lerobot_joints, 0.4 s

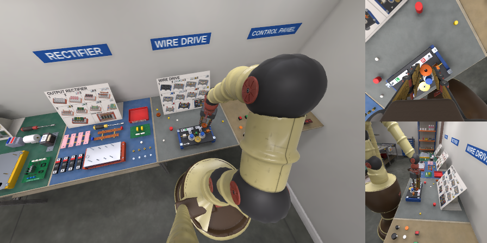R joints 11 -7 38 115 -1 34 25, 417 -73 981, 0 -1 -100, -58 -81 0, 35. Torso joints 254. Base. Camera 40 176 1730, 50 -12 -86, -23 -97 0
{"j1.pos": 10.6, "j2.pos": -7.3, "j3.pos": 38.2, "j4.pos": 114.8, "j5.pos": -0.6, "j6.pos": 33.9, "j7.pos": 25.5, "grip.pos": 26, "t1.pos": 254.2, "forward.pos": 0.0, "left.pos": 0.0, "turn_left.pos": 0.0}

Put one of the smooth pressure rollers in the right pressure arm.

{"j1.pos": 7.6, "j2.pos": -7.5, "j3.pos": 39.5, "j4.pos": 116.3, "j5.pos": 0.4, "j6.pos": 31.5, "j7.pos": 27.7, "grip.pos": 19, "t1.pos": 254.2, "forward.pos": 0.0, "left.pos": 0.0, "turn_left.pos": 0.0}
